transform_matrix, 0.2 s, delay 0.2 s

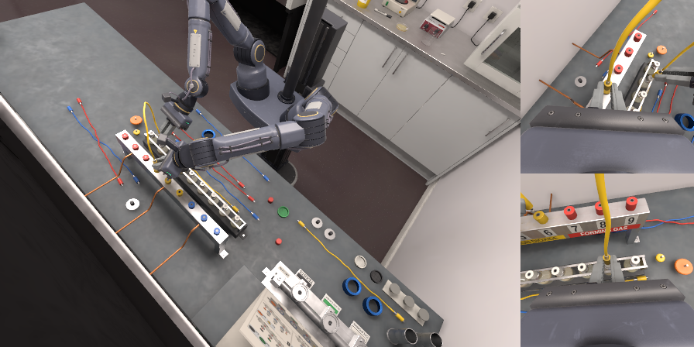R 580 -135 131, 71 -5 -70, -7 -100 0, 11. L 684 -7 189, 30 -64 -70, -90 -44 1, 12. Base. Camera 904 463 956, -49 -24 -84, -67 72 18
right matrix: 0.702 -0.067 0.709 0.580 -0.046 -0.998 -0.049 -0.135 0.711 0.002 -0.703 0.131; gripper: 0.011
left matrix: 0.318 -0.899 0.301 0.684 -0.629 -0.438 -0.643 -0.007 0.710 0.015 -0.704 0.189; gripper: 0.012
base: 0.000 0.000 0.000

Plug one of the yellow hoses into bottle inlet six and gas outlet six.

right matrix: 0.693 -0.066 0.718 0.581 -0.045 -0.998 -0.049 -0.136 0.720 0.001 -0.694 0.119; gripper: 0.000
left matrix: 0.315 -0.899 0.304 0.683 -0.629 -0.438 -0.642 -0.008 0.711 0.011 -0.703 0.175; gripper: 0.000
